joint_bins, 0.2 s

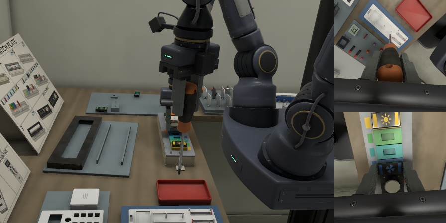R joints -18 28 0 131 -28 28 134, 319 -99 71, 0 12 -99, 100 -1 0, 42. L joints -41 1 -35 106 -20 76 -41, 364 252 281, 0 0 -100, -79 -61 1, 33. Torso joints 508. Base. Camera 481 869 529, -12 -91 -38, -99 10 7

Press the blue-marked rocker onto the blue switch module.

127 131 126 129 126 124 129 75 128 128 128 128 128 128 128 0 128 128 128 128
